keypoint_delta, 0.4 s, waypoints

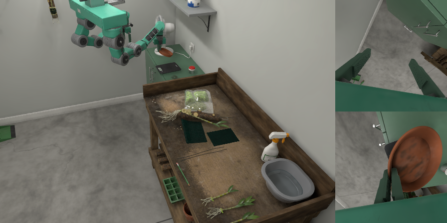R -75 1062 2203, -4 100 -1, 95 4 31, 6. L -399 1030 2400, 0 100 0, 61 0 -79, 104. Base. Camera 2047, 0 63 78, 100 0 0

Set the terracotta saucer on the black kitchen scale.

R555587494510501504499500501 L500500500 B500500500
